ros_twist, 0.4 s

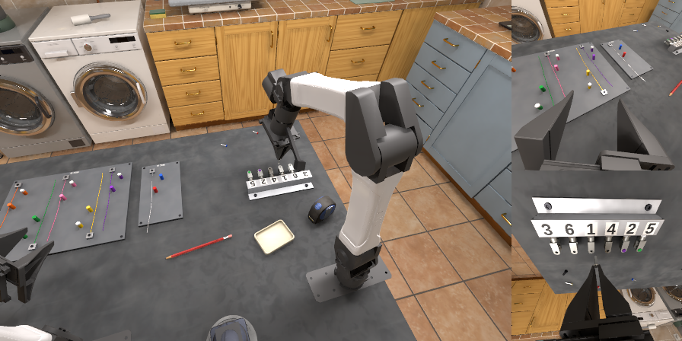R 410 -246 82, 29 7 -95, -16 99 2, 7. L 304 366 110, 69 -51 -52, -63 -77 -7, 75. Camera -86 -22 642, 63 -19 -76, -29 -96 0

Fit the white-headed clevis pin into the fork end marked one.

right_twist: {linear: {x: 0.001, y: -0.013, z: -0.014}, angular: {x: -0.02, y: -0.01, z: -0.03}}
right_gripper: {position: 0.000}
left_twist: {linear: {x: 0.000, y: 0.000, z: 0.000}, angular: {x: 0.00, y: 0.00, z: 0.00}}
left_gripper: {position: 0.075}
